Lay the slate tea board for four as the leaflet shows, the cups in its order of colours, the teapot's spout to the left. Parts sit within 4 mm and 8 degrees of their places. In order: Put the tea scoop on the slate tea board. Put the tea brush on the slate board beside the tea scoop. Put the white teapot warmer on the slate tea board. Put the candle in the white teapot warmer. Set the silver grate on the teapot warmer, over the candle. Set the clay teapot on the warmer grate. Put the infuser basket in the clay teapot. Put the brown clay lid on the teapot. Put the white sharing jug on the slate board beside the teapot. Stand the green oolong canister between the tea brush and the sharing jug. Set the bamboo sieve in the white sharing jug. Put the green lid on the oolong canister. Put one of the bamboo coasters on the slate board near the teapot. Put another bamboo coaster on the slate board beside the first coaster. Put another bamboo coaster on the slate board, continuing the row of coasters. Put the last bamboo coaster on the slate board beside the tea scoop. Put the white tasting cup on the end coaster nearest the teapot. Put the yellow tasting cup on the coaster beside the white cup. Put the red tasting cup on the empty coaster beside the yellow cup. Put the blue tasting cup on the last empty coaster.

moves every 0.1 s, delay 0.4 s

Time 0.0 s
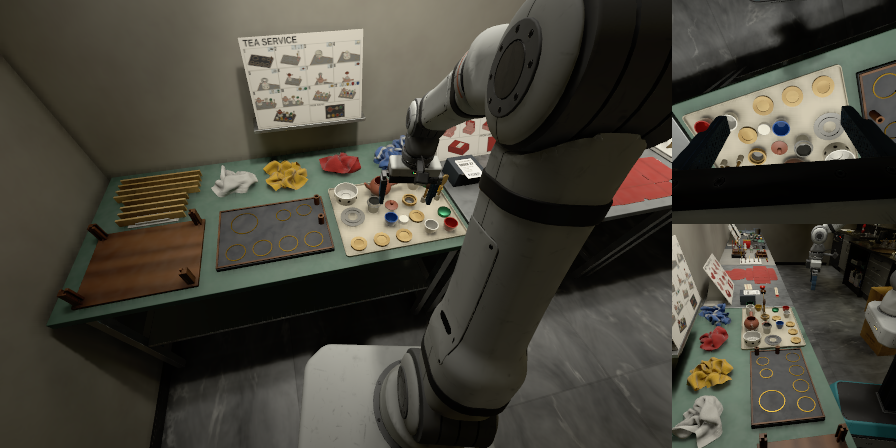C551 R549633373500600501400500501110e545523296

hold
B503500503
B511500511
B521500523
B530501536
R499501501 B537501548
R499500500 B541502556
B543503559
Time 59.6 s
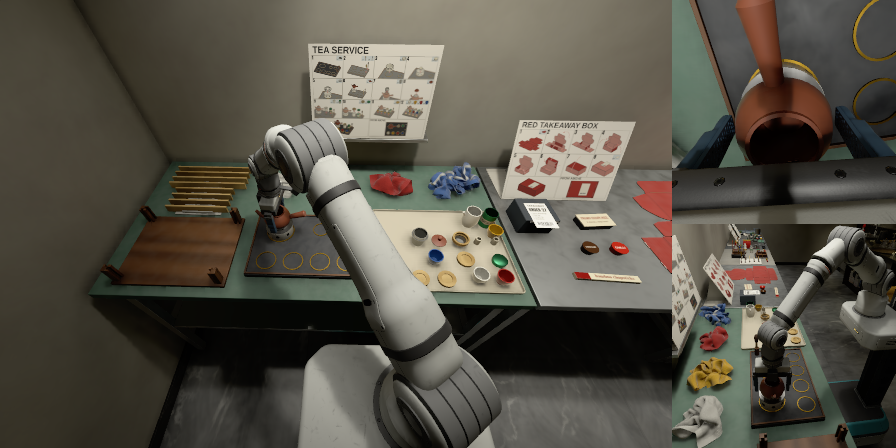C551 R454684400501600499490499401099e495572338

R547480496500512500500
R550488496500512500500
R551493496500513500500
R552496496499512499500
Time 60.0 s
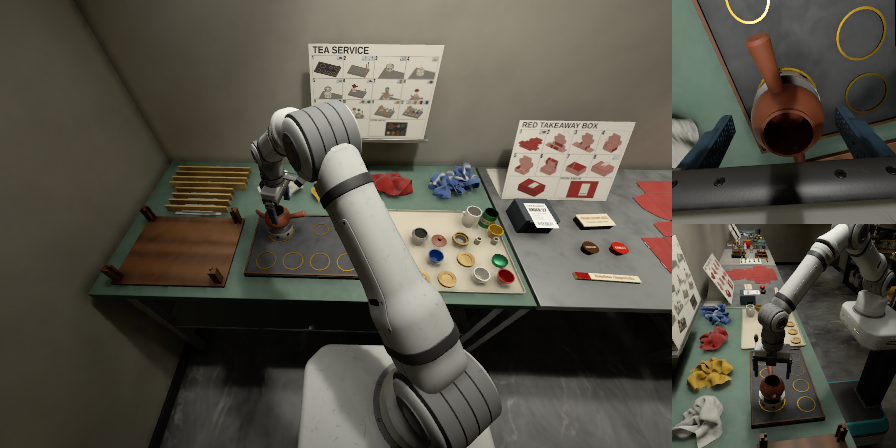C551 R459673400501600500478500402099e501561334

R552497496499512499500
R552498496500512500500
R552498496500513500500
R553498495500513499500
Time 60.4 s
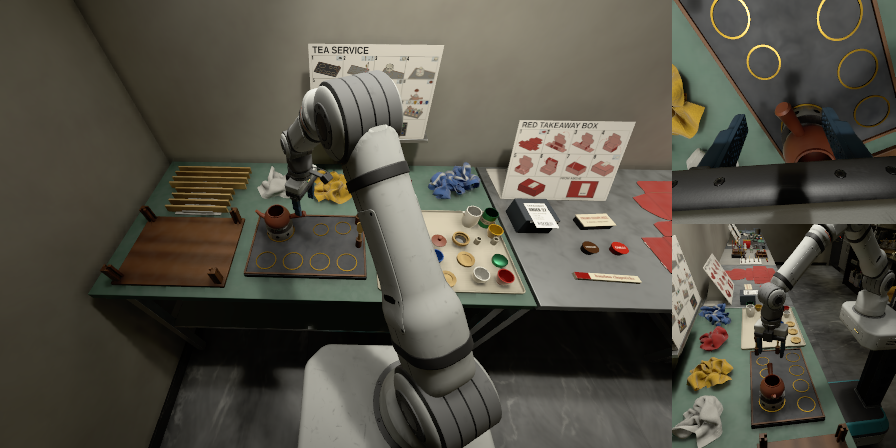C551 R482665399500600500457500410068e513550331

R552498496500512499500
R552498496500512500500
R552498496500513500500
R552499496500513499500
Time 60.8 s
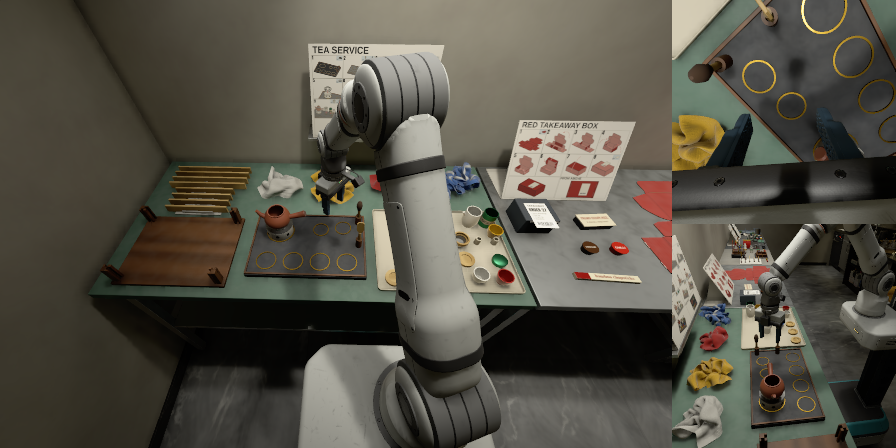C551 R502664397500600500443500418063e525545330

R552499496500512499500
R552499496500512499500
R552500496500512500500
R551504496500512500500
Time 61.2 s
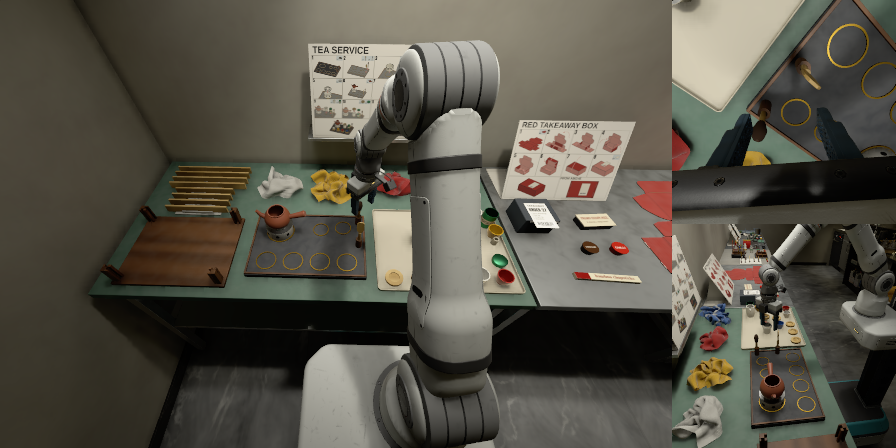C551 R525663396500600500428500430063e536542328

R550509496500513499500
R547518496500513499500
R542527497500512499500
R531536498500512499500
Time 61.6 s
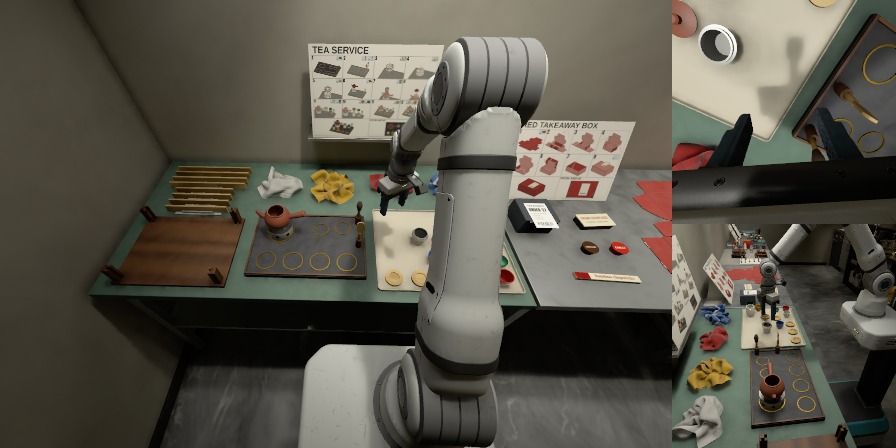C551 R551663394500600500415500447063e547540327

R520541498500513500500
R510536498500513500500
R504526499500511499500
R500513500501507499500
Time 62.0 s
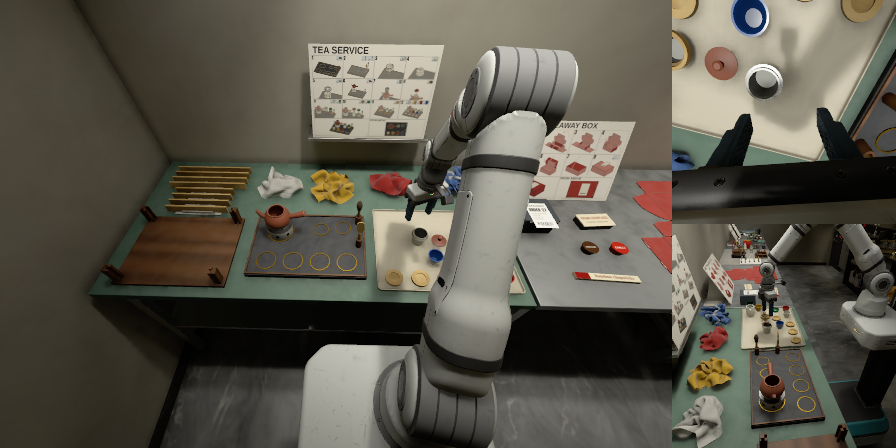C551 R572671393500600500407500464063e558545331

hold
hold
hold
R500508500
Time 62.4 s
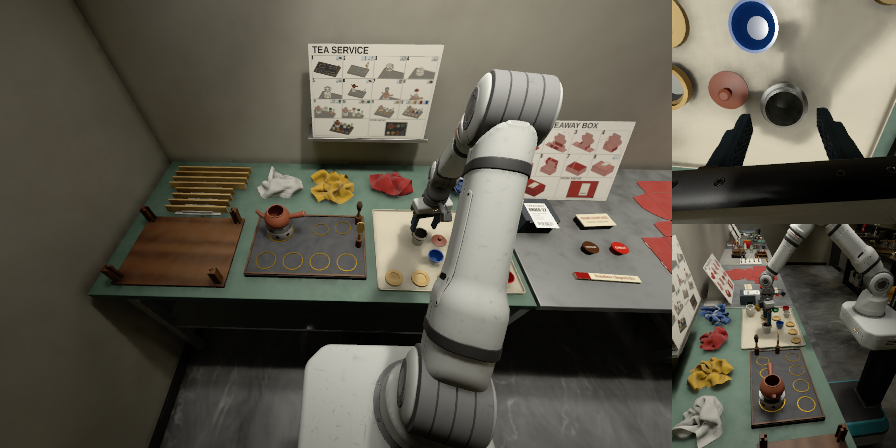C551 R577685392500600499402500480063e563554338

R501516501499499501500
R501514501
R500508500500500500500
hold
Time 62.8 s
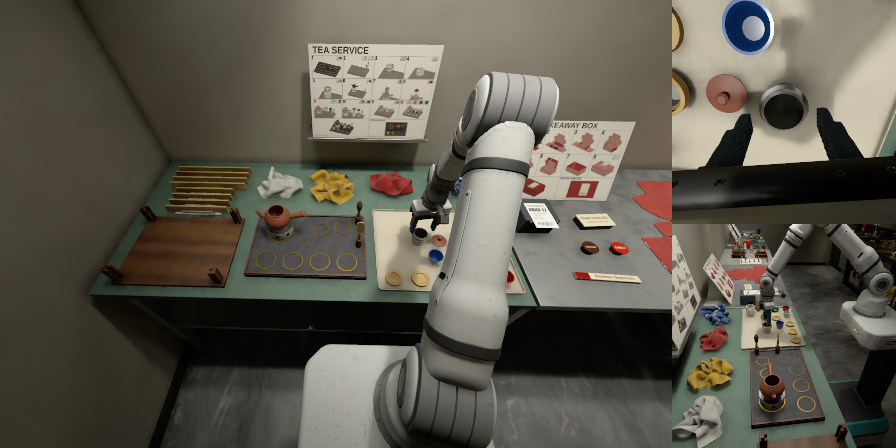C551 R577687393501600500401501484063e563554339

R500501500
hold
R500500500500500500476
hold
